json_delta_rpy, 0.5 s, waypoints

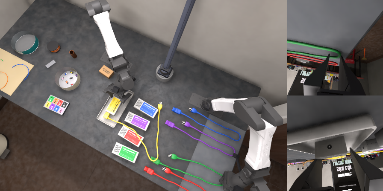R 270 -161 31, 73 -1 -68, 2 100 0, 74. L 397 517 17, 60 -10 -79, 10 99 -5, 28. Camera 431 87 962, -25 -13 -96, -46 89 0

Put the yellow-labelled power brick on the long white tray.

{"right": {"position": {"x": -4.1, "y": -0.9, "z": 47.5}, "rotation": {"roll": -0.2, "pitch": 0.6, "yaw": -0.1}}, "left": {"position": {"x": -2.5, "y": 0.3, "z": 37.9}, "rotation": {"roll": 0.6, "pitch": 0.2, "yaw": 0.3}}}
